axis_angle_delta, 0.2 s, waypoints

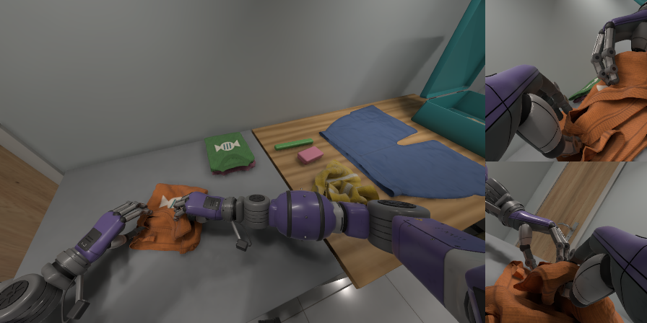R 406 117 830, 20 69 -69, 26 64 72, 0, tips 15 45 122, 24 56 126, 4 56 125, -13 50 122. L 423 226 824, 55 -43 -72, -57 45 -69, 33, tips 16 -23 125, 21 -71 125, 4 -71 125, -13 -70 122. Base. Head -11 47. Camera 174 -16 1283, 67 -14 -73, -20 -98 0

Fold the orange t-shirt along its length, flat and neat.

right rotation: -0.63 -0.65 0.43 0.1; thumb: 0.4 2.3 -1.2; index: -0.4 -2.0 -0.9; middle: 0.1 -0.9 -0.4; ring: 0.0 0.0 0.0
left position: -0.2 0.1 0.0; gripper: 2.4; thumb: -0.1 -0.6 -0.1; index: 0.0 0.5 -0.1; middle: 0.0 0.3 0.0; ring: 0.0 0.4 0.0
base: 0.0 0.0 0.0
head: 0.1 0.0
